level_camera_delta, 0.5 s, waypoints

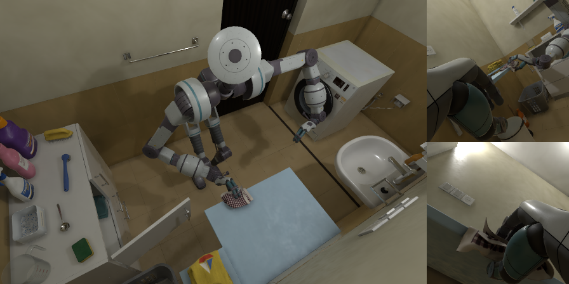R 221 1264 489, 51 8 -86, 5 -100 -7, 34, tips 22 31 154, 30 85 155, 6 85 155. L 703 1289 951, -44 76 -48, 50 65 58, 24, tips 21 -36 153, 30 -80 154, 6 -81 154. Base. Camera 2055, 5 82 57, 100 -6 0

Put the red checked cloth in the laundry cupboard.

R500500502500500500473t500510498i499492499m500494498 Lt500500500i500499500 B500500500
